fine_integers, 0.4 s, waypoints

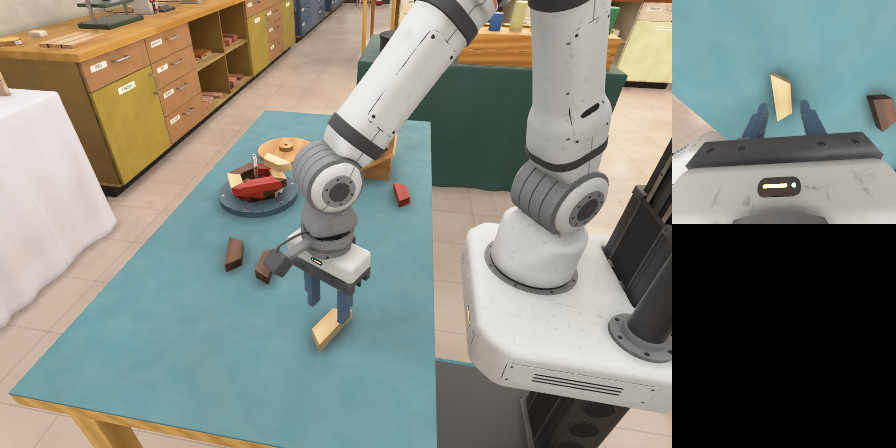R 404 225 56, 0 0 -100, 90 -43 0, 46. Base. Camera 313 629 513, 16 -79 -59, -98 -19 0
40385,22528,5595,26585,16682,10,4588,0,0,0

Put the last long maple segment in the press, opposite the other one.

40297,22692,1804,26618,16702,24,4588,-2,1,1
